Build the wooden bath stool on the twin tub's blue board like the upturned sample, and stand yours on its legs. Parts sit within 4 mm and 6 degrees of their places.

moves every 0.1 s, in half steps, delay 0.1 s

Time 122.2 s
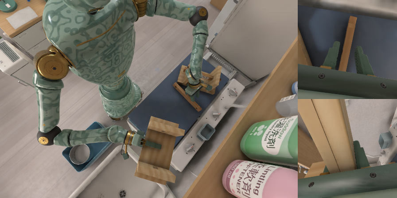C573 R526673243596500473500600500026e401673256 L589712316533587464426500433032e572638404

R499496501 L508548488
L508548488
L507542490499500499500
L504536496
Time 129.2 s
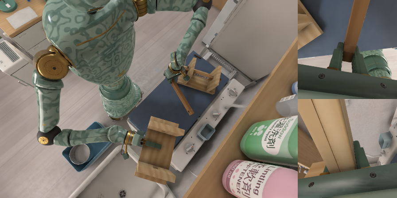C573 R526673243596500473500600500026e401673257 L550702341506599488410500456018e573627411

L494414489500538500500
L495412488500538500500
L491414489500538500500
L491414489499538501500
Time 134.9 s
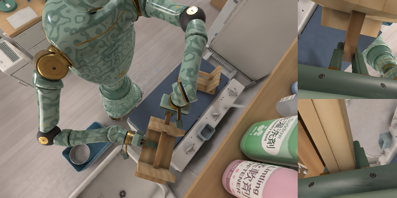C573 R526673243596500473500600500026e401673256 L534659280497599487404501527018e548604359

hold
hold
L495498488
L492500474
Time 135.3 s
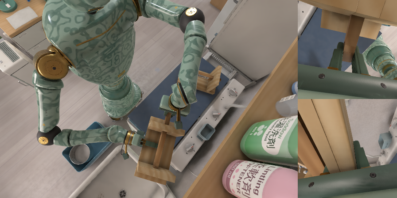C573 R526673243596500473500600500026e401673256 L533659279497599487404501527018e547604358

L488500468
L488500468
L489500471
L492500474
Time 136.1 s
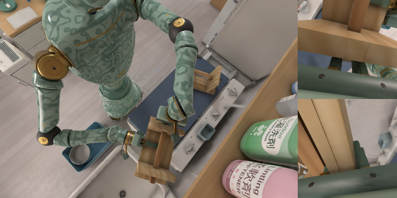C573 R526674243596500473500600500026e401672256 L530659269497599487404501527018e537607349

hold
L499500501500500500522
hold
hold
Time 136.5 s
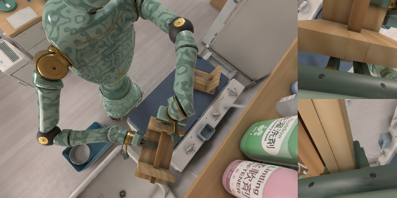C573 R526673243596500473500600500026e401672256 L530659269497599487404501527037e537607349

hold
hold
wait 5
L506492529
L514486559
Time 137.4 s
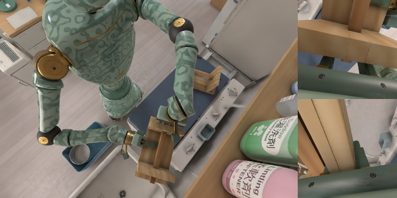C573 R526673243596500473500600500026e401673256 L530659270497599487404501527040e537607349

L526486585497496500500
L532490599497492500496
L539502603499486499500
L546512601499480499500
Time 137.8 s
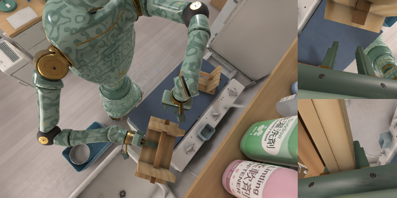C573 R526673243596500473500600500026e401673257 L536657287498599485403502523036e551602363

L549520601499476499500
L549522601497474500500
L548522599497474500500
L549522601497474497500
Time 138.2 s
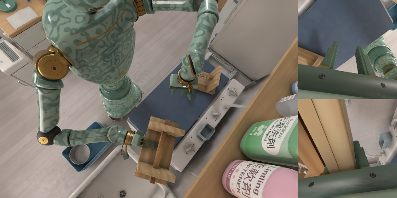C573 R526673243596500473500600501026e401673257 L547662307501598483400502506036e563603384

L549522601497474497500
L549522601497474497500
L549522601499474499500
L548522602499474499500
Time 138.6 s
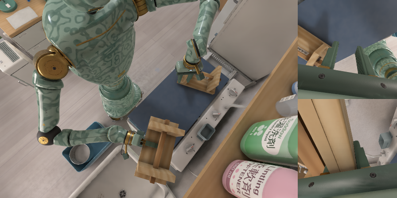C573 R526673243596500473500600500026e401673256 L557666327506598480401504487036e569606406

L549522601497474497500
L548522599497474497500
L548522599499474499500
L548522599499474499500
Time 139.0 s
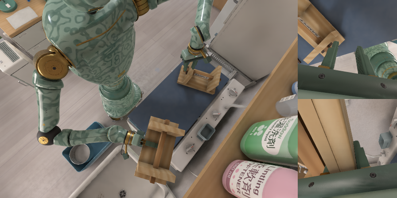C573 R526673243596500473500600500026e401673257 L568671348511597479405504469036e569612429

L548524599497474497500
L548528599497474497500
L548532597497474497500
L546538595497474497500
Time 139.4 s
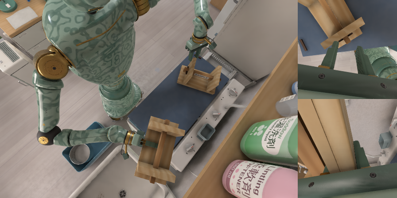C573 R526673243596500473500600500026e401673257 L578677368516596479413504451036e562622450

L545548594497472497500
L541554588497474497500
L541562586497474497500
L540566581497474497500e454534539
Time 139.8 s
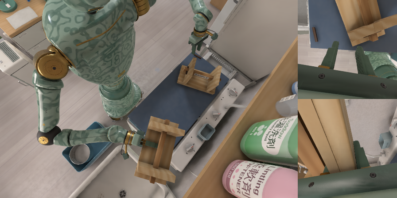C573 R526673243596500473500600500026e401673256 L587687387521595479424503436036e551631465

L537572576497474497500e459530533
L536574573497474497500e469516526
L534574573497474497500e475504518
L531570571497476497500e482498514
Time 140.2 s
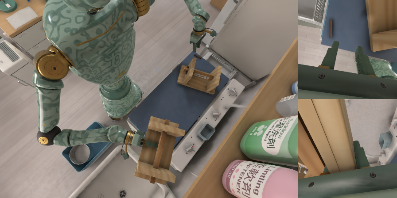C573 R526673243596500473500600500026e401673256 L596703402526595481437502422036e543637472

L527556557497480497500
L519540541497486497500
L510520522499492499500
hold
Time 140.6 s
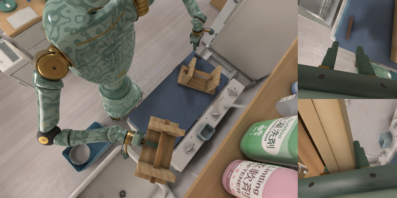C573 R526673243596500473500600500026e401673256 L601714413529594483448500415036e540636474

hold
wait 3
L497500500
hold
hold
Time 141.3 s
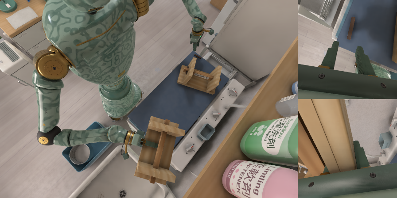C573 R526673243596500473500600500026e401673256 L601714413529594483448501414036e540636474

hold
L507522495e521490486
L514546488e538486472
L516558485e546488464
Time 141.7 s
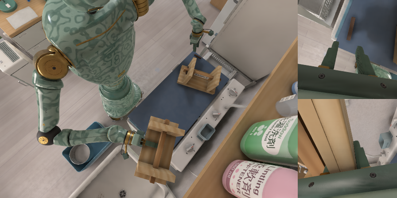C573 R526673243596500473500600500026e401673256 L602717412529594483448501414036e542636473

L514556488
L510544492
L506532497
L501516499
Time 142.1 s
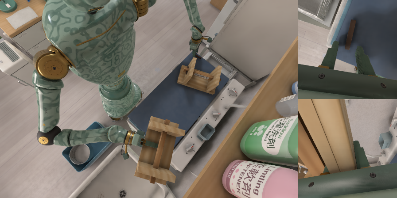C573 R526673243596500473500600500026e401673256 L605729410529594483448500414036e550634465

hold
L499500501
L499498501499500499464
hold
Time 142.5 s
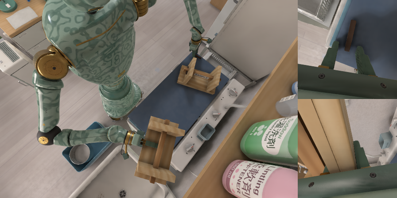C573 R526673243596500473500600500026e401673257 L605730410529594483448500414036e552634464

L500498500500500500500
hold
hold
hold
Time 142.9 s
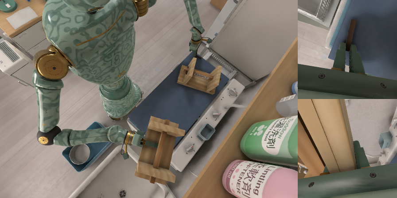C573 R526673243596500473500600500026e401673257 L605730409529594483448500414009e552634464

L499472501
L500442500
L498416490497502500500
L496404475493506502500
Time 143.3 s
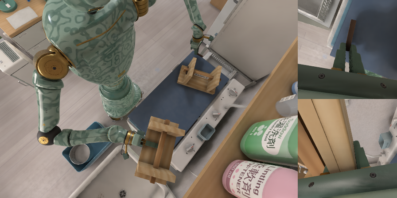C573 R526673243596500473500600500026e401673257 L605722409530594482448500414009e549634467

L494408449486512501500
L493420424479518503500
L491434406473522503500
L486440399470522503500
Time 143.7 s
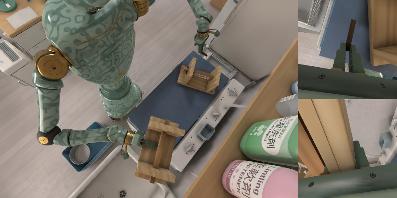C573 R526673243596500473500600500026e401673257 L604704397526591469440490421009e546633470

L479442398470522503500
L473440398469522504500
L469440400469520504500
L467438403468518506500
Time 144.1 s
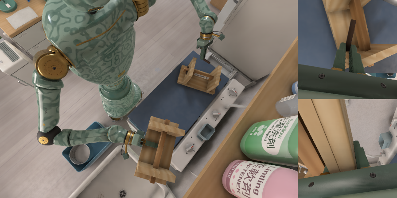C573 R526673243596500473500600500026e401673257 L599692375517583447429473435009e551632465

L463438407468518506500
L457436410466516507500
L453434412468514509500
L450434415468512512500
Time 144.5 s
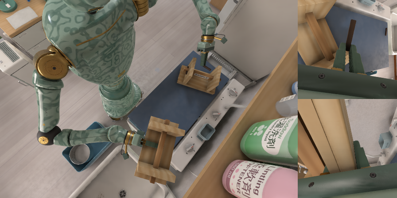C573 R526673243596500473500600500026e401673257 L591678356505569428424456452009e555630460

L448434418468512512500
L443434419467512513500
L441432422468510514500
L438432423467506516500
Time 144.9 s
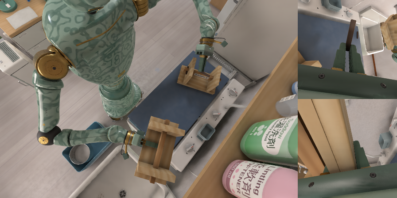C573 R526673243596500473500600500026e401673256 L580665338493551415425441470009e560629454

L435434426467504519500
L433436428468504520500
L430438429469502523500
L430442431469500523500
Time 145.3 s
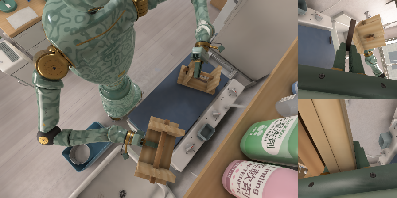C573 R526673243596500473500600500026e401673256 L566651322484529406434426488009e564629447

L430450434472496526500
L429456436473494527500
L427464437476492530500e523484424
L427476440479490529500e521496417
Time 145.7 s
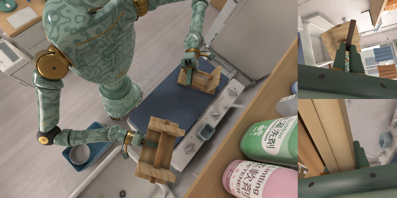C573 R526673243596500473500600500026e401673257 L551641308484507402450413502009e569628435

L428490443483488531500e518508408
L426500444488486532500e513516399
L421516445492486533500e507530388
L419530446497484533500e495544377
